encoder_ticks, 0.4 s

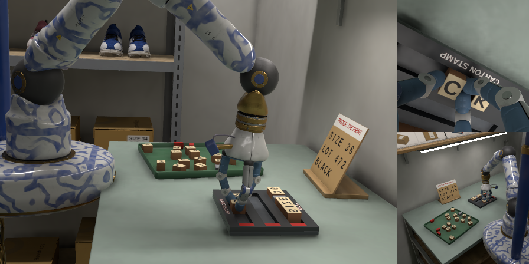R joints 40 39 20 97 -15 53 -103, 481 -197 37, -9 5 -99, 1 100 5, 15, tips 0 -30 145, 7 4 147, -7 4 145. Torso joints 537. Base. Camera 259 -1115 372, 14 97 -21, 99 -14 5
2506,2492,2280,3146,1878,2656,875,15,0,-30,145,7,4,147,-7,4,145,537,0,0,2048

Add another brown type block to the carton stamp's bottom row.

2503,2494,2281,3141,1878,2664,876,15,0,-41,146,6,4,147,-7,4,147,537,0,0,2048
